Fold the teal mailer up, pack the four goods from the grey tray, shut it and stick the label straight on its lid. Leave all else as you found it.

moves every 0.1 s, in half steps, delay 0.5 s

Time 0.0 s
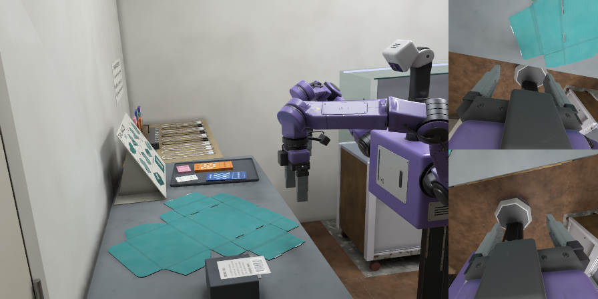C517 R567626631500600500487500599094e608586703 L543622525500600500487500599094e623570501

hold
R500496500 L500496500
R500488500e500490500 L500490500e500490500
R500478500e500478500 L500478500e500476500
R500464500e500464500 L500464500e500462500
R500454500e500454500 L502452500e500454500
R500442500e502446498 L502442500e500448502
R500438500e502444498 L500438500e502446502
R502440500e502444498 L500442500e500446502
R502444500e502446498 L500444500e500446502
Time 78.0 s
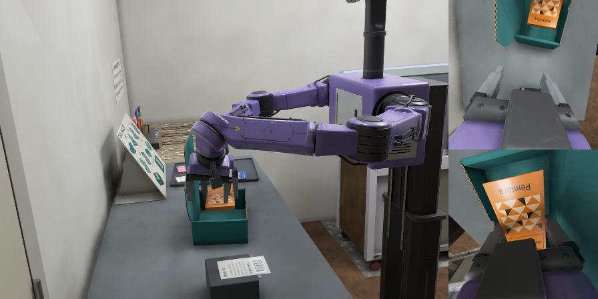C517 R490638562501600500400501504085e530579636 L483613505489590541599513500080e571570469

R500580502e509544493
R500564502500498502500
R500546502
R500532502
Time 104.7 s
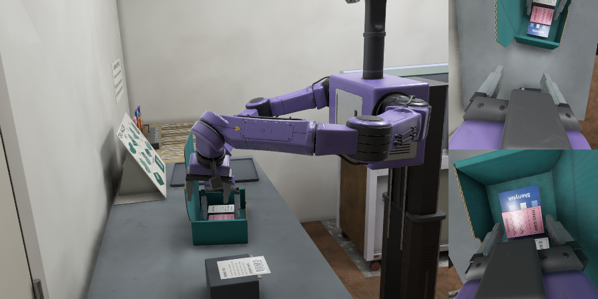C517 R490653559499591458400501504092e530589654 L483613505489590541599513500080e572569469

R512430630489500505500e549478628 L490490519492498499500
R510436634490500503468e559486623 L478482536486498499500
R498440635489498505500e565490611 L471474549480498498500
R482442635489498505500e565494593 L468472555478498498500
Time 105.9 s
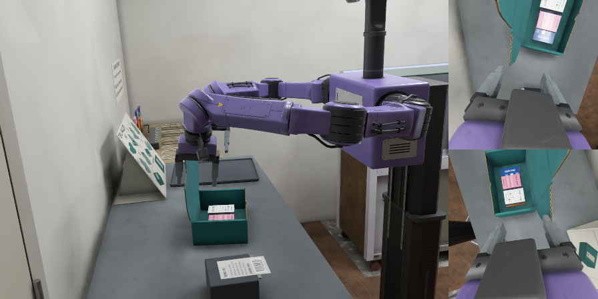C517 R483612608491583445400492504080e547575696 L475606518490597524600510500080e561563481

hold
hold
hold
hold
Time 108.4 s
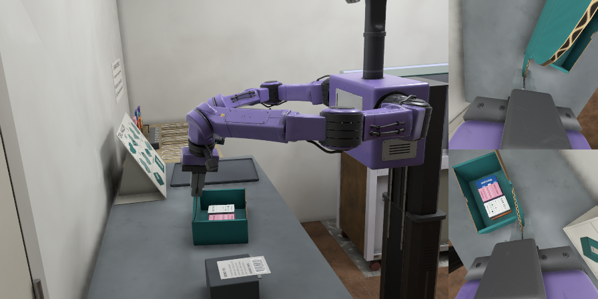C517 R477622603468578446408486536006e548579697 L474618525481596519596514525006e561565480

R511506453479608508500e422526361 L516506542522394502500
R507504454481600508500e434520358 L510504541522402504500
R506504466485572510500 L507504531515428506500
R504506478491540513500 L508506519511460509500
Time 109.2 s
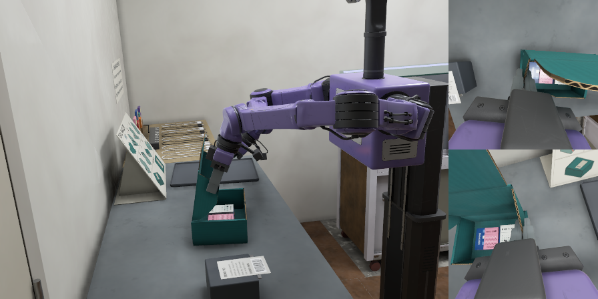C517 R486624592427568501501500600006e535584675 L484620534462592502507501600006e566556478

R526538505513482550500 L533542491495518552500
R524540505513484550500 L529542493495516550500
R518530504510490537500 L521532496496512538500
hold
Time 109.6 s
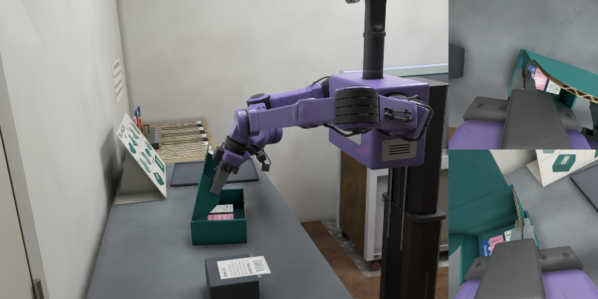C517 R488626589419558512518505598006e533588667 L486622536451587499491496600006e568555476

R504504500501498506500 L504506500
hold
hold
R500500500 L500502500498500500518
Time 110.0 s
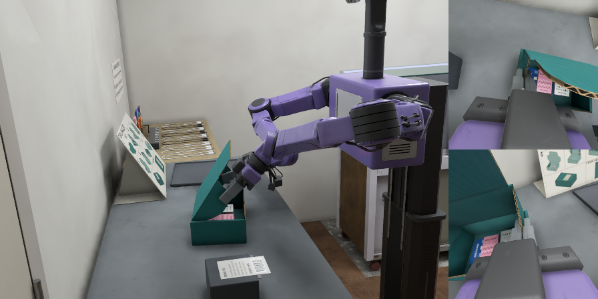C517 R493632590405531506507502600006e534593667 L492629535427569502501498600006e575562468

hold
hold
hold
L500498500
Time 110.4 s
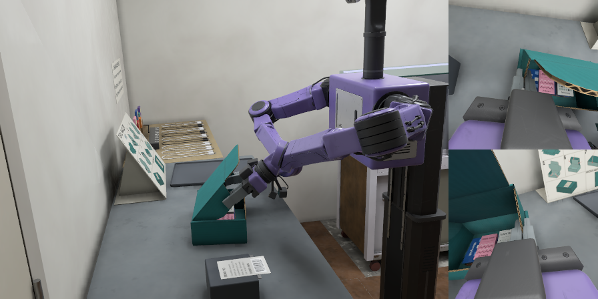C517 R494634590403522504504500600006e534595667 L493631534421562504504499600006e577565466

L518484498484478500500e469472527
L541464492464452502500e427424579
L547442475450462497500e448400573
L530430447452506483500e526398517
L509430431459548468536e596402466
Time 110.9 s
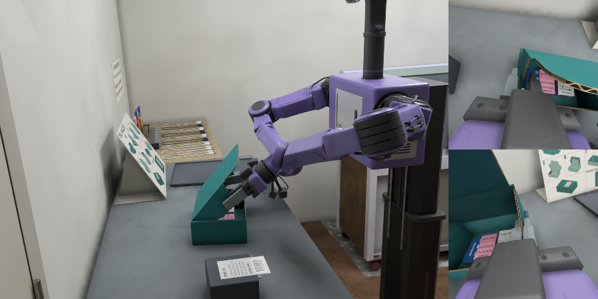C517 R494634591403522504504501600006e534595667 L493631535422562503504500600024e577565466

L499434434468570458500e614406464
L491434453472576457500e598420482
L486430480473578455500e563446497
L480426500471582455500
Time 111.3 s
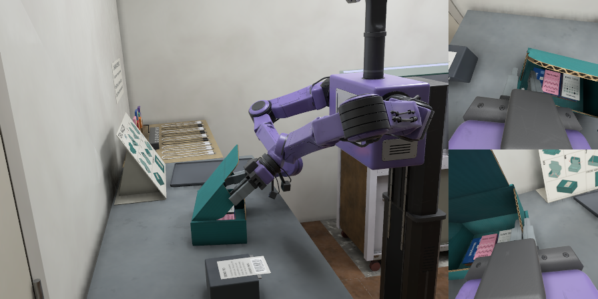C517 R494634590403522504504501600006e534595667 L498626533423561480487515598024e569556474

L479424512471586453500
L480430522471586453500
L480444554473582455500e434484555
L482460595476572459500e411482581
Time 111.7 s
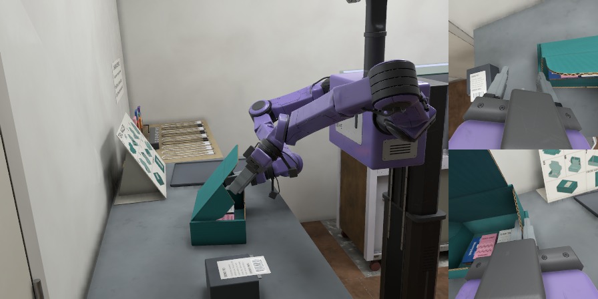C517 R494634590403522504504500600006e534595667 L500615522433573490525536590060e585540470

L484482631481558468500e403484600
L486496651485546474500e407488615
L489506660488538479500e412496625
L489508660488534481500e420508632
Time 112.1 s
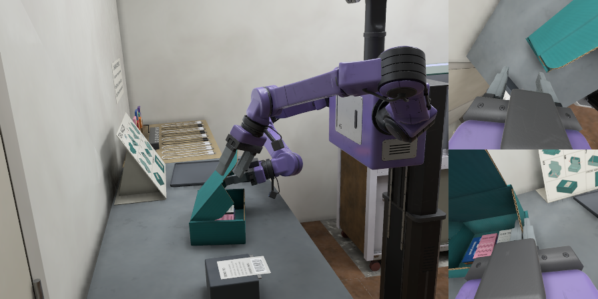C517 R494634590403522504504501600006e534595667 L496602523454589504573535559060e587535472

L487510660488534483500e427520641
L490512652490532483500e441528639
L509522606493522489500e464522589
L531534552
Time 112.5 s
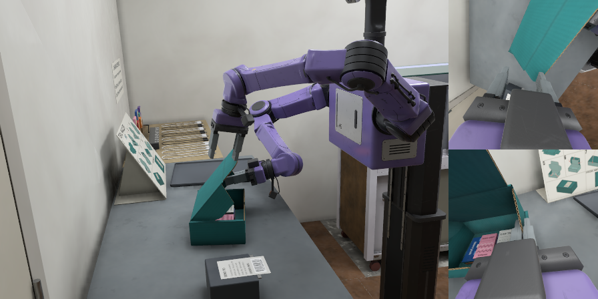C517 R494634590403522504504500600006e534595667 L493597542477597505595522522060e571532488

L541550510
L543560494
L529570495500500498500
L514578497500500496505
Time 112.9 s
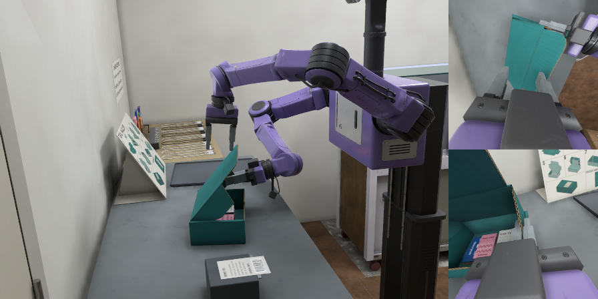C517 R494634590403522504504500600006e534595667 L491599570489599501599511500060e558535512

L496576500499500492500
L484568498
L482550498501500508495e488522501
R500496500500500500514 L486532499502500522500e501502486
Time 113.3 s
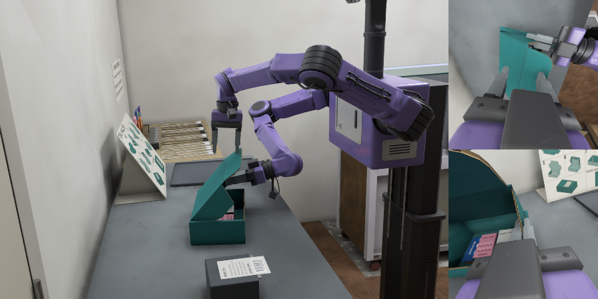C517 R494634591403522504504500600006e534595667 L497606576491600500600509496060e557536515

L494516497501500524500
hold
hold
R504502500506500501500
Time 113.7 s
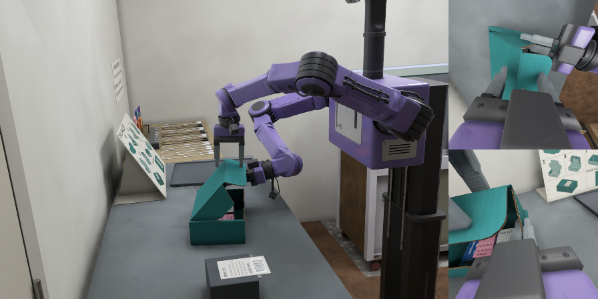C517 R494635591403522504504501600006e534595667 L497618576495600500600505495065e554540516

R536492498526494499500
R570484503547486495500
R570480542544474479500
R542486583528466459480e527390624
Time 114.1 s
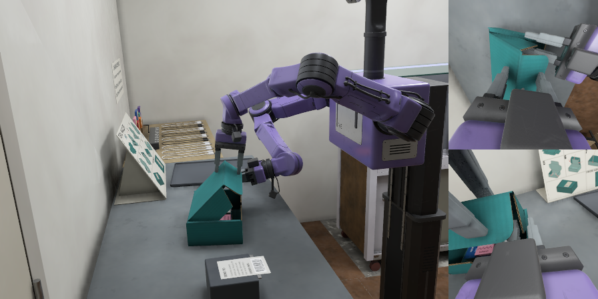C517 R494634590403522504504501600020e534595667 L496621576485599501599515495060e554540514

R498490592512464443500e552354654
R470496573505462436500e581378651 Le500500500
R447498547503458434500e588408622
R425498526502454428500e572430582
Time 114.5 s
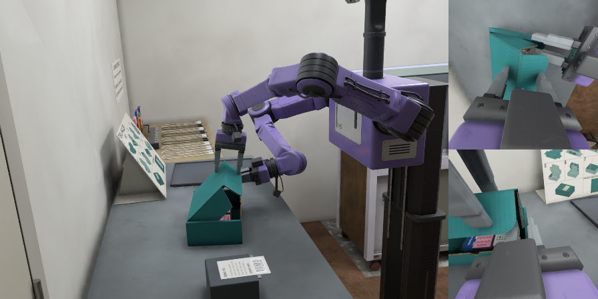C517 R499633590403523503501488599020e534595667 L496622576484599501599516495060e554540514

R406496510500452428500
R394496493497454431500 L496502498
R386500478495458437500e454468441
R380510459496462443500e427500406
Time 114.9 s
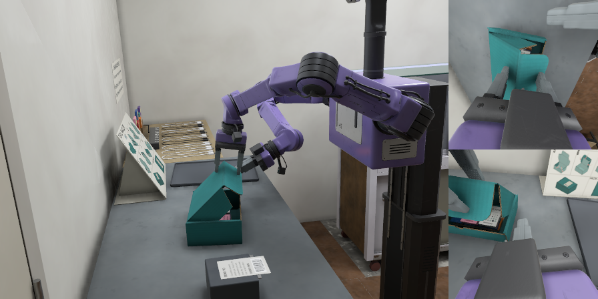C517 R502631604414549489475478594000e541576689 L496621576484599501599516495060e554540514

R383518447497466449500e418528381
R397526443496472457500
R411528444498476464500
R434540439499482472500
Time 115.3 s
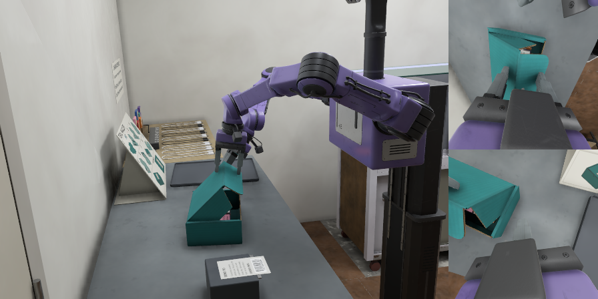C517 R488633608448580472444493583000e549565697 L496621576484599501599516495060e554540514

R462564422498488484500
R492570419499494492500
R518552444
R531524475
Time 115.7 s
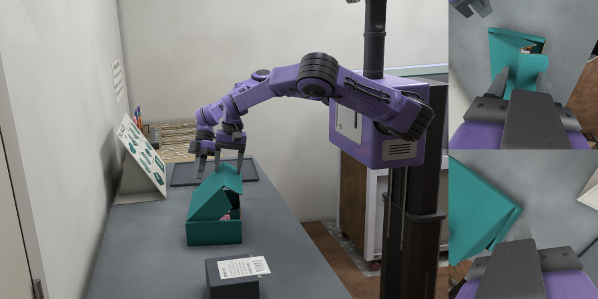C517 R468635600482592464429514570000e536567678 L496622576484599501599516495060e554540514

R529506495
R524504497e504498523
R514504497e501506512
hold
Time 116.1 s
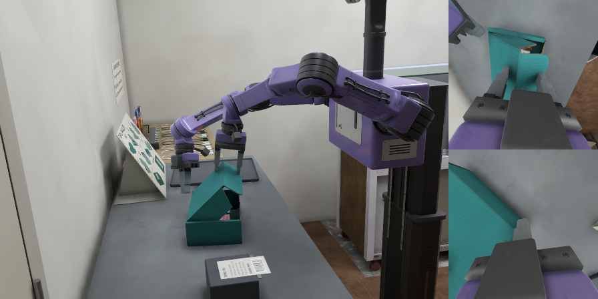C517 R460645588499593462426525563000e529576655 L496622576484599501599516495060e554540514

hold
hold
hold
L498514500501498530492
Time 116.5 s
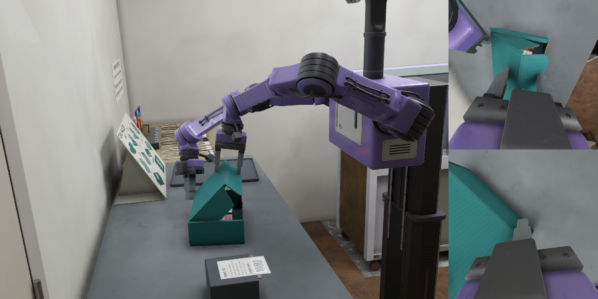C517 R464647585498593462426524563000e529576657 L496622576484599501599516495061e554540514

L500526498502498559487
L506536499504500575500e536430520
L512540497504502573497e530440543
L516540500504502561500e517464552
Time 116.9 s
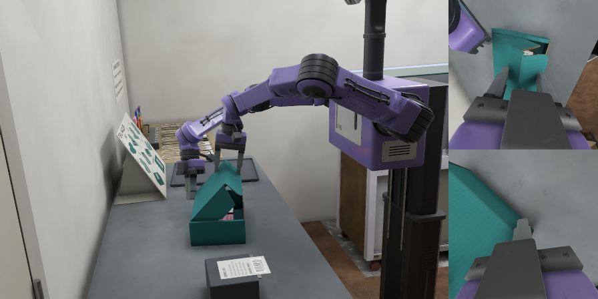C517 R465647585498593462426524563000e529577658 L496622576485599501599516495061e555541514

L516540500503502549500e503490549
L514536499502502538500
L512534499503502532500
L510530501501500524500
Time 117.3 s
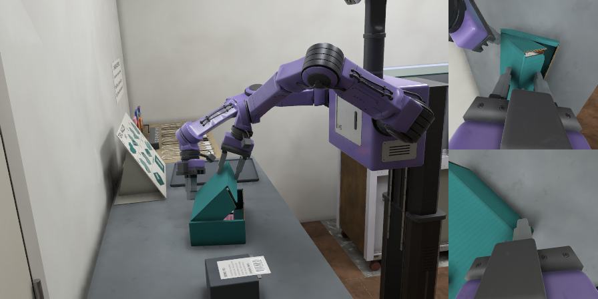C517 R465647585498593462426524563000e529577657 L496625576459591500591541497048e559533515

L508526501502500518503
L506518501
L502510500500500502500
L504506496497500474500
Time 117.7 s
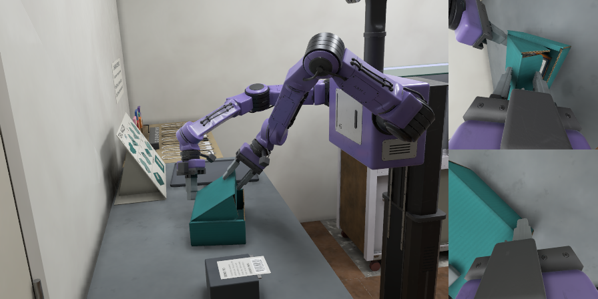C517 R465647585498593462426524563000e529576657 L498632576432573502573568497047e560530523

L508502497496500447500
L510496499495500429500e515478471
L514500503498500425500e493514453
L514508505499500430500e473546447
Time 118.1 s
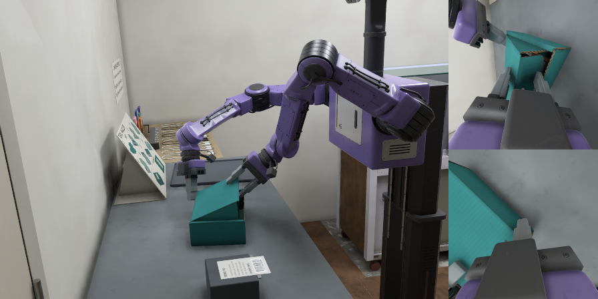C517 R465648585498593462426524563000e529576657 L500636576423564504564577498051e557534526

L516520504501502434500
L514528503500502440500
L510534503499500448500
L506536503499500454500
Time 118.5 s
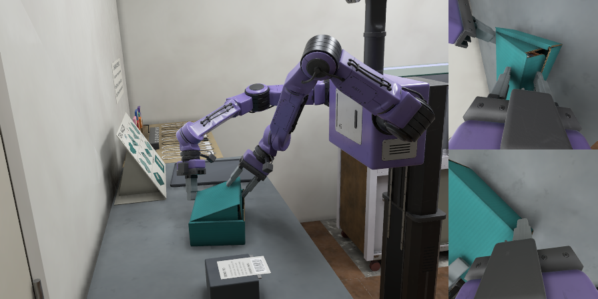C517 R465648585498593462426524563000e529576657 L502637575441581501580559496051e559530524

L504528502499500468500
L502514500502500482486
L509472489516486482500
L517432476535468474500
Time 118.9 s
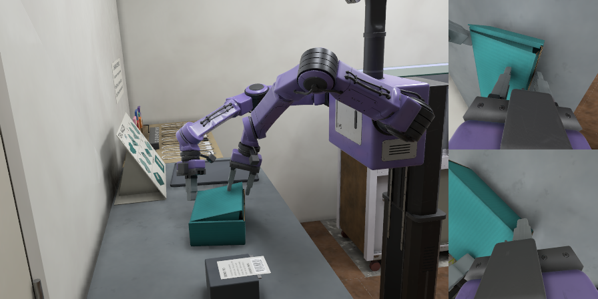C517 R465648585498593462426524563000e529576657 L504639576476597501597524496050e555539516

L522420442554452463500e537510355
R500496498 L528438410563446456500e554536327
R496470500 L530464385567442453500e571562320
R490436503500498500512 L531476377567442453500e588574334
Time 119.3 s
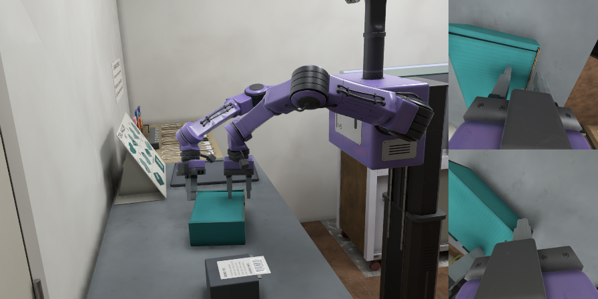C517 R465648585498593462426524563000e529576657 L505643576497600501600503496049e550548517

R494410501506488503500 L531482377567440453500
R506402497515472506500 L533482377567442453500
R526416487525454509500 L531484375567442453500
R539434478533442510500e499460454 L532484371567440455500
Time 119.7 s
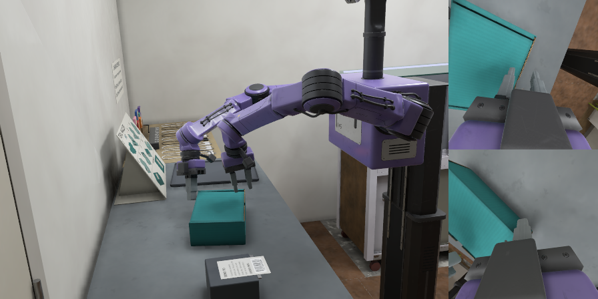C517 R465648585498593462426524563000e529576657 L508633568512595528597482517036e556549497

R547454473537434510500e499470448 L529490362563438458500
R549466471539432510500 L528496352556434462500
R547474477535438510500 L524504346546434467500
R540480480529446509500 L525508342537432470500
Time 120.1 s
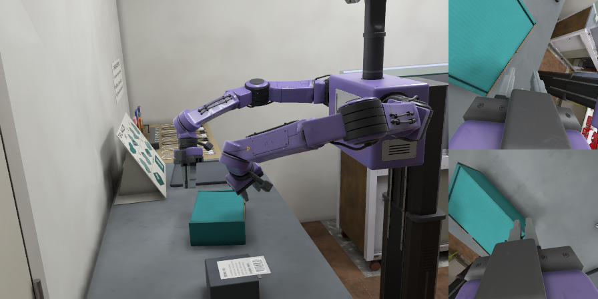C517 R464635585499594465422521558012e529570657 L514629547519571568577447534036e572562470

R528486487519464506500 L523514340531434473500
L521516339529434473500
L521516341529434475500
L519516343529432475500
